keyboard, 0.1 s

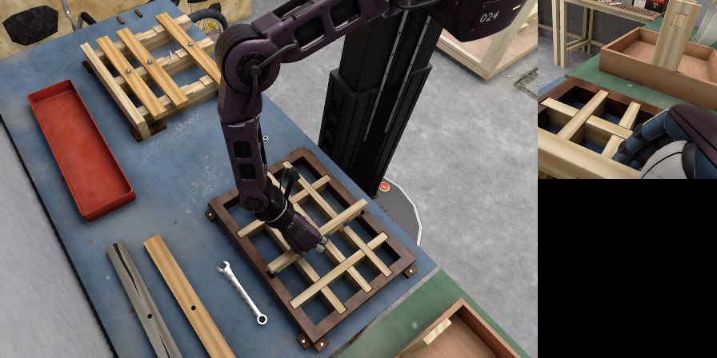R 110 803 375, 38 88 27, 59 0 -81, 13, tips 12 25 105, 20 51 105, 5 51 105, -9 36 47, -18 35 43. Base. Camera 875, 0 84 55, 100 -1 0

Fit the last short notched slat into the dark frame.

> f1 s1 x13
